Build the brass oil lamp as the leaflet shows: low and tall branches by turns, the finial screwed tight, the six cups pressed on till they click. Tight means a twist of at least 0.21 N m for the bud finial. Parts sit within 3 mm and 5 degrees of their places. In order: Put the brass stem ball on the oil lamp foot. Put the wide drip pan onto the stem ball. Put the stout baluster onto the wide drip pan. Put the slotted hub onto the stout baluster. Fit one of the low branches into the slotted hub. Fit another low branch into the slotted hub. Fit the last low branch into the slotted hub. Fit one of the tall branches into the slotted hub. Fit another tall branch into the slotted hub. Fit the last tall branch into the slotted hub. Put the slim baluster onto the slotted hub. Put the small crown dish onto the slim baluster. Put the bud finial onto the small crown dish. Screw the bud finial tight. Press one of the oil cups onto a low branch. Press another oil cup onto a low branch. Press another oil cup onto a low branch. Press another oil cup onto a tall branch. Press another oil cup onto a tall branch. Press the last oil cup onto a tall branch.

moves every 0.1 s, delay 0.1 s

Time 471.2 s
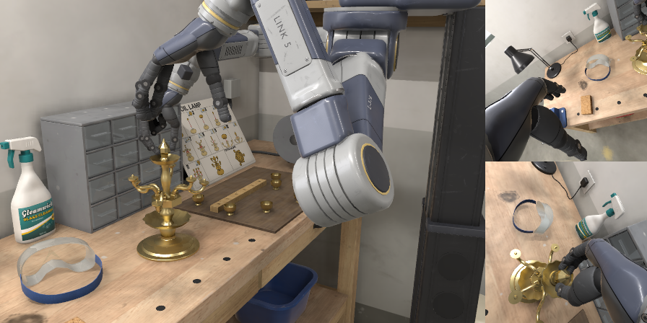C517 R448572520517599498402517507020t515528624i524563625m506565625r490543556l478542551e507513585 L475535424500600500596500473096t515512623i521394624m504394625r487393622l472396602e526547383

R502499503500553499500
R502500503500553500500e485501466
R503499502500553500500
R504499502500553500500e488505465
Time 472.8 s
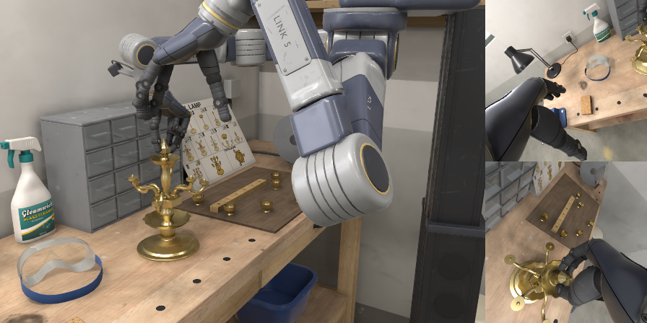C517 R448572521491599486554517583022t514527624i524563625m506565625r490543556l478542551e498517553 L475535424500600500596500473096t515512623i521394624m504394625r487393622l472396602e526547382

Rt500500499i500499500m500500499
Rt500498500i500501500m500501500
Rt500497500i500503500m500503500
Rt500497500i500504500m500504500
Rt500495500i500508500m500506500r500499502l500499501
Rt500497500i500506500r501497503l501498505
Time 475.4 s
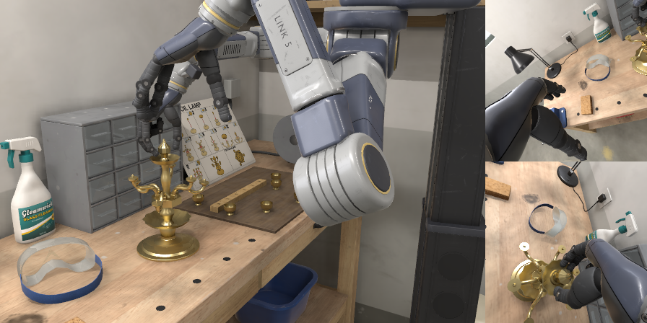C517 R448573520515598509417518448035t515522624i524572625m506572625r490540566l479539560e511517591 L475535424500600500596500473096t515512623i521394624m504394625r487393622l472396602e526547383

R502499501500452501500
R503499500500451501500
R503500500500450500500e489511481
R503500500500448500500
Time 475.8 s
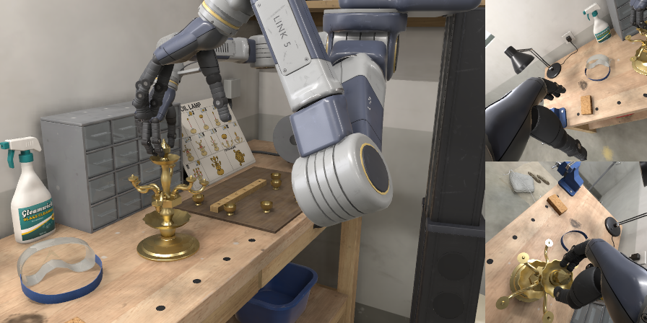C517 R448572520505598517473518405035t515522624i524572625m506572625r490540566l479539560e509522587 L475534424500600500596500473096t515512623i521394624m504394625r487393622l472396602e526547382

R503500501500447500500
R503500501500448500500e482495464
R503499501500453501500
R503499501500460501500
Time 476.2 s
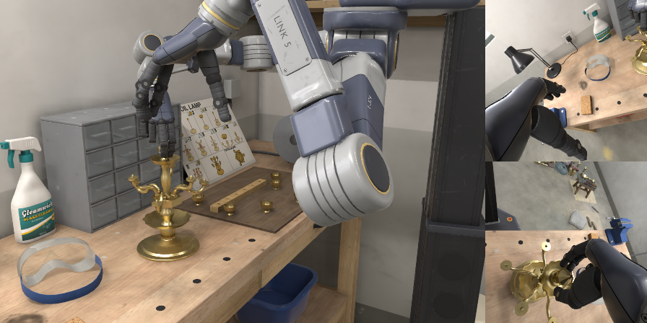C517 R448573520492598515546518413035t515522624i524572625m506572625r490540566l479539560e502521573 L475535424500600500596500473096t515512623i521394624m504394625r487393622l472396602e526547383

R502499501500472500500
R502499502500483500500
R502500502500492500500
hold
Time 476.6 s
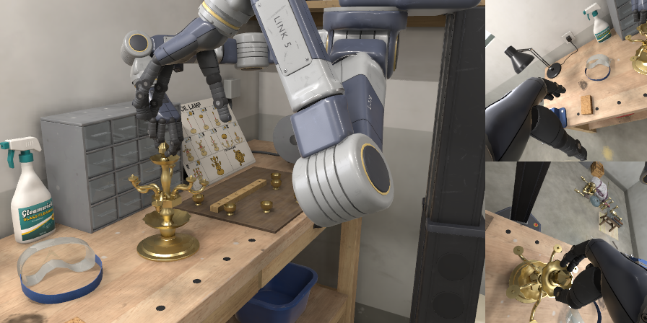C517 R448573520488599512570517431035t515522624i524572625m506572625r490540566l479539560e500520566 L475535424500600500596500473096t515512623i521394624m504394625r487393622l472396602e526547383

hold
hold
Rt500504500i500495500m500496500
Rt500505500m500495500
Ri500495500
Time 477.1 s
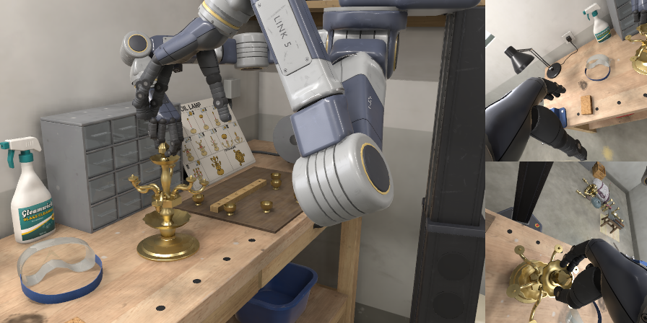C517 R448573520488599512570517431029t515524624i524568626m506569625r490540566l479539560e500520566 L475535424500600500596500473096t515512623i521394624m504394625r487393622l472396602e526547383

Rt500504500i500494500m500495500
Rt500504500i500495500m500495500
Rt500501500i500494500m500495500
Rt500503499i499498499m500499499
Rt501510497i499495498m500496498r500500497l500500498
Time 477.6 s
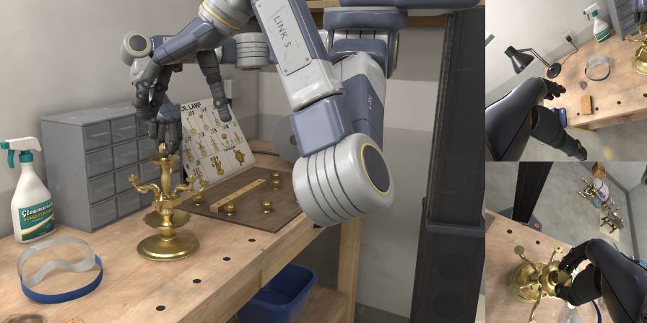C517 R448573520488599512570517431023t515526625i524564626m506565626r490540566l479539560e500520566 L475535424500600500596500473096t515512623i521394624m504394625r487393622l472396602e526547383

Rt501517495i498493497m500494497l501500497
Rt501517495m500493497r500500497
R502499501500501500500i498491498m500492497r500500497l501501497
R502499500500508500500r500500497
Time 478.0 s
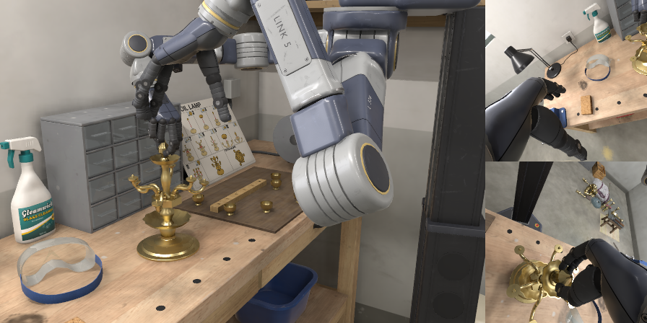C517 R448573520488599512569517430021t515528624i524564625m506565625r490540563l479539556e500520566 L475535424500600500596500473096t515512623i521394624m504394625r487393622l472396602e526547383

R501499500500518501500r500500497l500500498e504501514
R501499500500531501500r500500497l500500498
R500499500500542500500t501513497i499493498m499494498l500500498e512504531
R500499500500549500500t502514496i499492497m499493497r500501497l500501498
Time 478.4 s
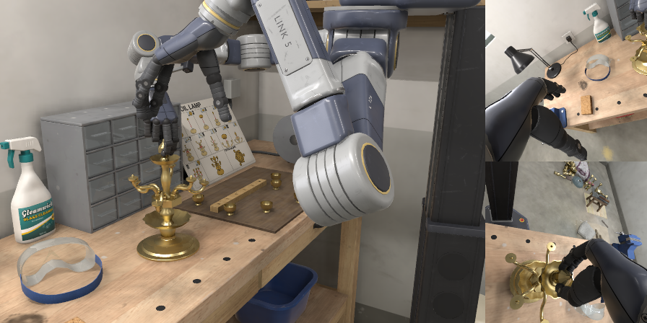C517 R448573520494598516533517407021t515528624i524564626m506565625r490540559l479540554e503522576 L475535424500600500596500473096t515512623i521394624m504394625r487393622l472396602e526547383

R500499501500552501500t502512497i499494498m500494498l500501498
R499499501500551501500t502511497m500495498e516499528
R499499501500550500500t502514497i499493498m500494498r499501499
R500499501500550500500t502515496i499492498m500493498l500501499e509486516
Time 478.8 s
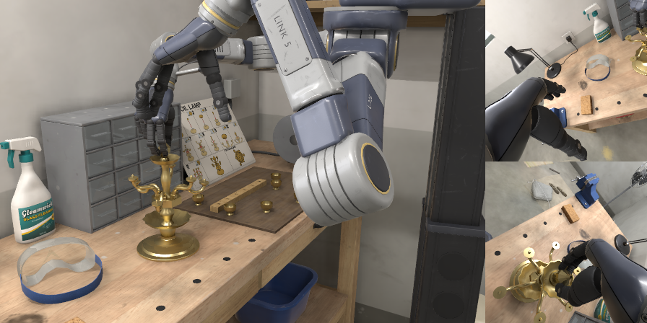C517 R448573520507598516459518411021t515528624i524564625m506565625r490541557l478541552e510521588 L475534424500600500596500473096t515512623i521394624m504394625r487393622l472396602e526547383

R500499502500549500500t501514496r500501499
R500499502499548500500t502516495m500492497r500501499
R500499502500548500500i498491497r500502499
R501499502500550500500
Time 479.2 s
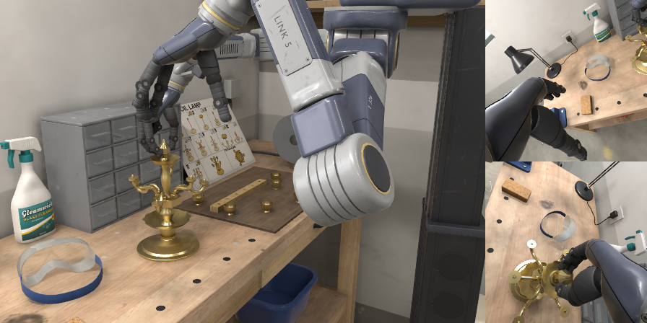C517 R448573520516598507410517461021t515528624i524564626m506565625r490542556l478542551e511515591 L475535424500600500596500473096t515512623i521394624m504394625r487393622l472396602e526547383

R501499502500552500500
R501499503500553500500
R501499503500553500500e484495472
R502499503500553500500
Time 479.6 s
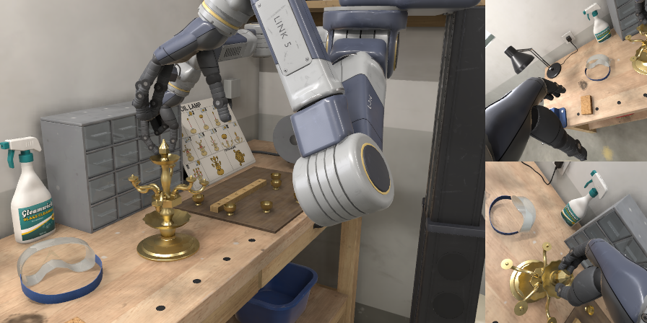C517 R448573520516599493408517536021t515528624i524563625m506565625r490543556l478542551e505512582 L475535424500600500596500473096t515512623i521394624m504394625r487393622l472396602e526547383

R502499503500553500500e486499465
R502499502500553500500
R503499502500553500500
R503499502500553499500e490506465
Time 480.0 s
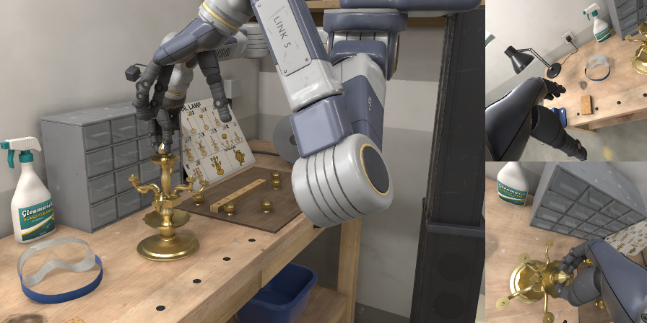C517 R448573520506599484463517591021t515528624i524563625m506564625r490543556l478542551e500514568 L475535424500600500596500473096t515512623i521394624m504394625r487393622l472396602e526547382

R503499502500552499500
R503499501500549500500
R503499501500544500500
R503499501500534500500e499502483
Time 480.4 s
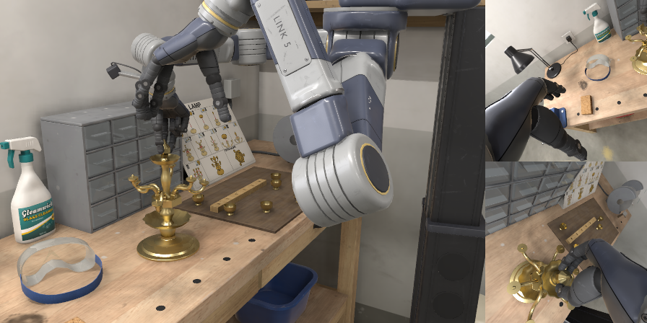C517 R448573521494599484534517592021t514528624i524563625m506565625r490543556l478542551e498517556 L475535424500600500596500473096t515512623i521394624m504394625r487393622l472396602e526547383

R503499501500522501500
R502499501500511501500
R502499501500504500500
hold
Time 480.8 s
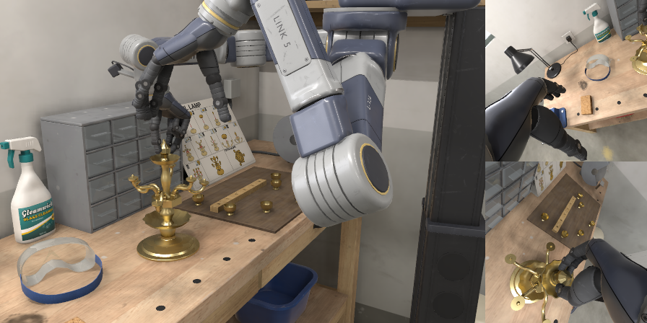C517 R448573521490599486554517583021t514528624i524563625m506564625r490543556l478542551e498517553 L475535424500600500596500473096t515512623i521394624m504394625r487393622l472396602e526547382

Rt504517496i499492498
hold
Rt502508498i499496499m500496499
Rt499500500i499500500m500499500
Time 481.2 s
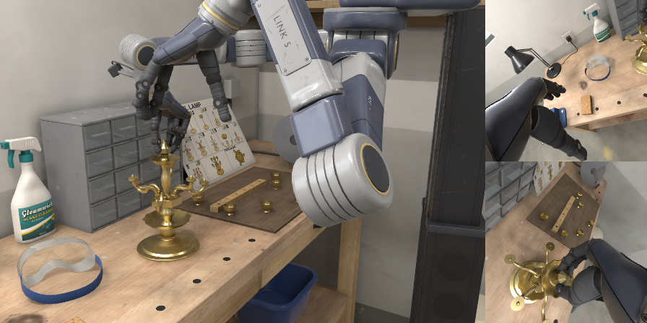C517 R448573521491599486553517583022t515527624i524564626m506565625r490543556l478542551e498517553 L475535424500600500596500473096t515512623i521394624m504394625r487393622l472396602e526547382

Rt499498500i500501500m500501500
Rt500498500i500503500m500503500
Rt500497500i500504500m500504500
Rt500495500i500507500m500506500r500499502l500499501
Rt500496500r500500504l500500503
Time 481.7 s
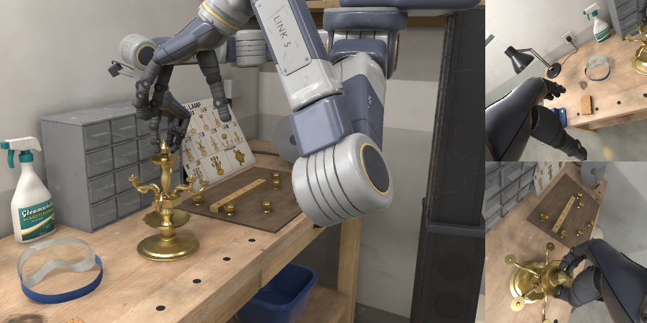C517 R448573521491599486553517583030t514523624i524568626m506569625r490543556l478542551e498517553 L475535424500600500596500473096t515512623i521394624m504394625r487393622l472396602e526547382

Ri500504500r500499505l500499503
Rr500497505l501498506
Rt501500500r500497504
R502499501500496500500r500499504l500500503
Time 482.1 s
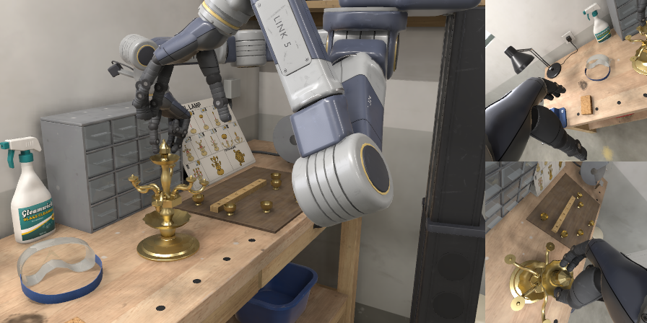C517 R448573521491599486553517583036t514521624i524572626m506572625r490540562l478539557e498517553 L475535424500600500596500473096t515512623i521394624m504394625r487393622l472396602e526547382

R501499501500488500500r500501503l500500502
R501499501499477500500r500500502
R501499501500466500500r500500502e503493517
R501499501500457501500
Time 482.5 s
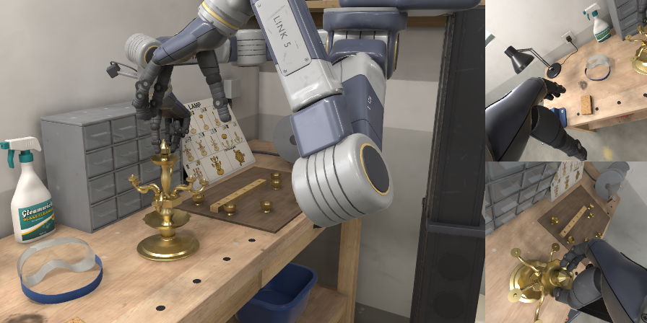C517 R448573521496599483523517596036t515521624i524572626m506572625r490540565l478539559e498516558 L475535424500600500596500473096t515512623i521394624m504394625r487393622l472396602e526547383

R500499501500452500500l501500501
R500500501500450500500e506492528
R500500500500450500500
R501499500500450500500e510492530
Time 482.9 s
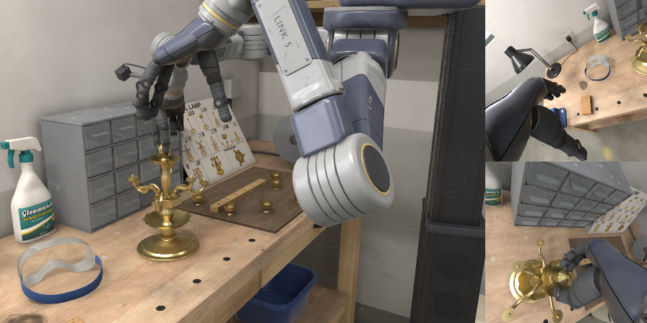C517 R448573521508599485452517586036t515521624i524572626m506572625r490540566l479539560e500513570 L475535424500600500596500473096t515512623i521394624m504394625r487393622l472396602e526547383

R501499500500450500500
R501499500500450500500e513499530
R501499499499450500500
R502499500499450500500e515503526
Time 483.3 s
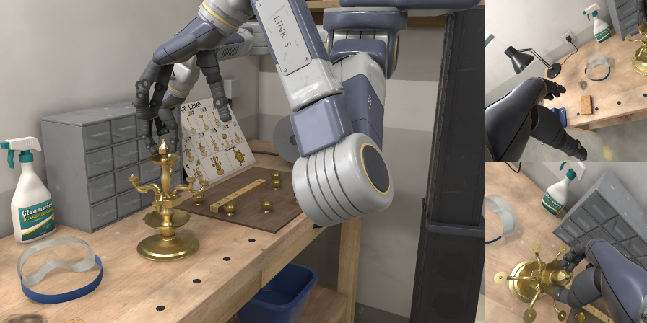C517 R448573520516599495406517528036t515521624i524572626m506572625r490540566l479539560e506512583 L475535424500600500596500473096t515512623i521394624m504394625r487393622l472396602e526547383

R502499500499450500500
R502499499500450500500
R502500499500451500500e508514511
R501500500499452500500
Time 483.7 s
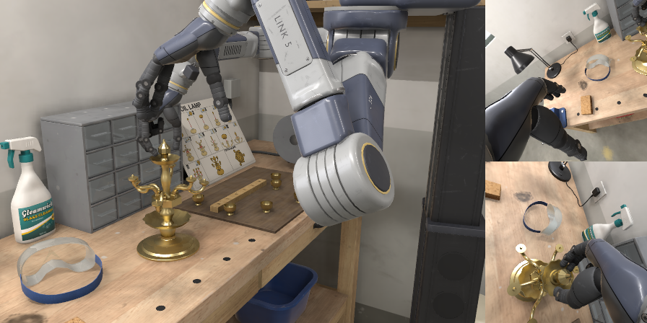C517 R448573520516598509412518456036t515521624i524572626m506572625r490540566l479539560e511516591 L475535424500600500596500473096t515512623i521394624m504394625r487393622l472396602e526547383

R502499500499452500500e500514499
R502499501500452500500
R503499500500450501500
R503500500500449500500e488509478
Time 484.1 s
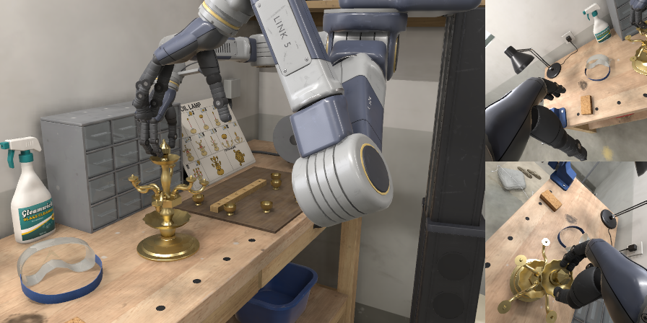C517 R448572520506598517464518408036t515521624i524572626m506572625r490540566l479539560e509522588 L475535424500600500596500473096t515512623i521394624m504394625r487393622l472396602e526547382

R503500500500449500500
R503499500500451500500e484497469
R503500501500457500500
R502499502500466500500
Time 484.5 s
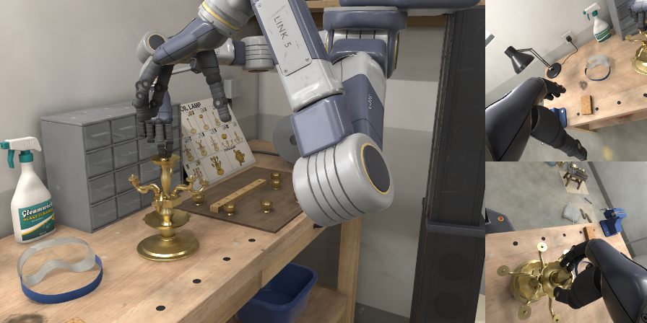C517 R448573520494598517534518408036t515521624i524572626m506572625r490540566l479539560e503522576 L475535424500600500596500473096t515512623i521394624m504394625r487393622l472396602e526547383

R502499501500478500500
R502499501500488501500
R502499502500495501500
hold
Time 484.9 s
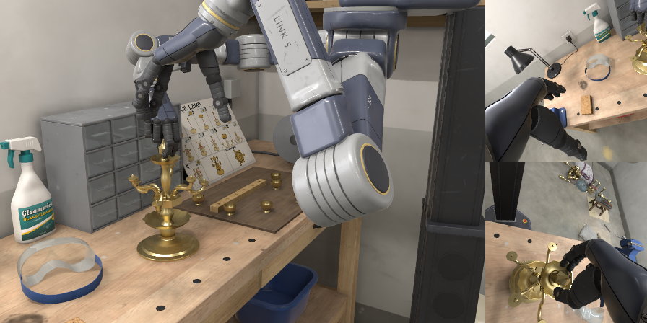C517 R448573520490598514554517417036t515521624i524572626m506572625r490540566l479539560e501521571 L475535424500600500596500473096t515512623i521394624m504394625r487393622l472396602e526547383

R502500501500500500500
hold
Rt500505500i500494500m500495500
R501499500
Rt500505500i500494500m500495500
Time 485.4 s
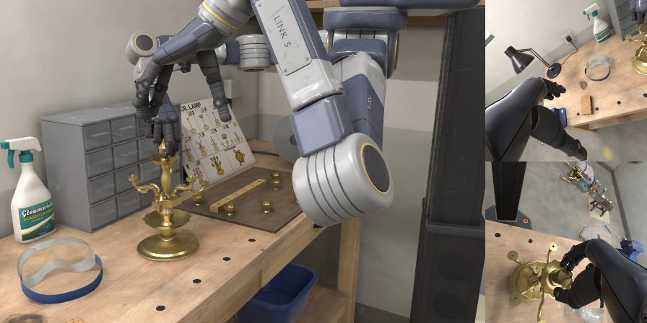C517 R448573520490598515554517418031t515523624i524569626m506570625r490540566l479539560e501521571 L475535424500600500596500473096t515512623i521394624m504394625r487393622l472396602e526547383

Rt500504500i500494500m500495500
Rt500504500i500494500m500495500
Rt500499500i500499500m500495500
Rt500505499i499496499m500498499r500500499l500500499
Rt501512497i498494498m500496498r500500497l500500497
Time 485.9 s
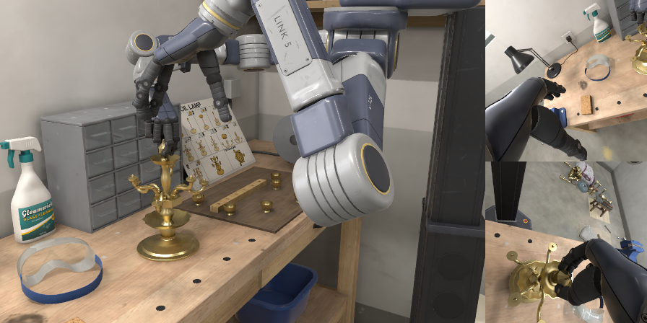C517 R448572520490598514554517418024t515526625i524565626m506565626r490540566l479539560e501521571 L475535424500600500596500473096t515512623i521394624m504394625r487393622l472396602e526547383

Rt501514496i498493497m500496497
Rt501512497i499493498r500500497
R502500501500503500500t501512497i499491498m499493498r500500497l501500498
R502499501500510500500t501512497l501501498e502499507
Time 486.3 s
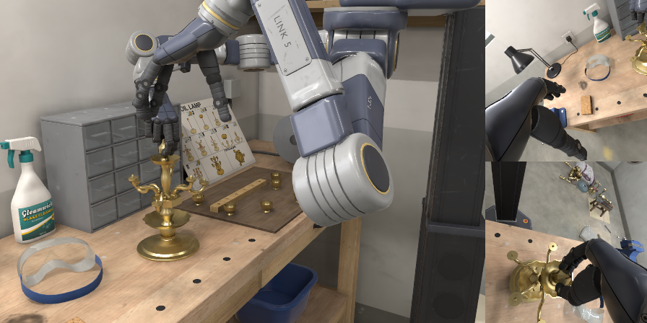C517 R448573520491598515552517417021t515528624i524564626m506565625r490540563l479540557e501521571 L475535424500600500596500473096t515512623i521394624m504394625r487393622l472396602e526547383

R501499501500520500500r500500497l501501498
R501500501500533500500t502513497r500500497l500500498
R500500501500542501500t502515496i498491497m500493497l500500498e512502528
R500500501500547501500t503517495i498490497m500493497r500501497l500500498
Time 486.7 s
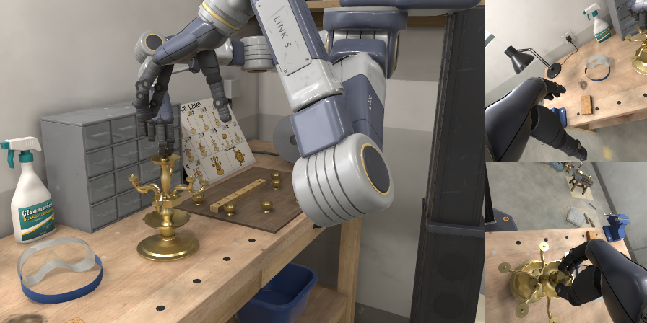C517 R448573520498598517510518402021t514528624i524563626m506564625r490540559l479540554e505522581 L475535424500600500596500473096t515512623i521394624m504394625r487393622l472396602e526547383

R500500501500549500500t503518495m500492497l500501498
R500500501500549500500e512494520
R500499501501549500500r500501498l500501499
R501500502500549500500l500501499e505483510
